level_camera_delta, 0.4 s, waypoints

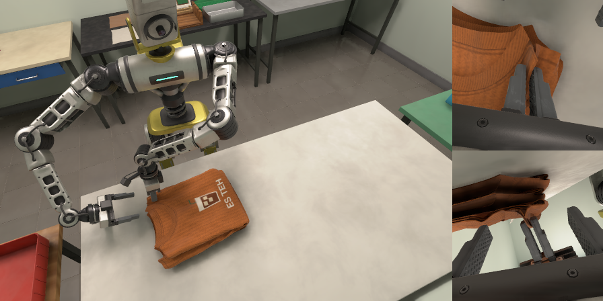R -394 842 420, 84 38 39, -42 0 91, 90. L -318 833 451, -8 97 -23, -44 17 88, 7. Base. Camera 912, -3 78 63, 100 4 0

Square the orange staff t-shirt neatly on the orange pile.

L500499500500500500495 B500500500
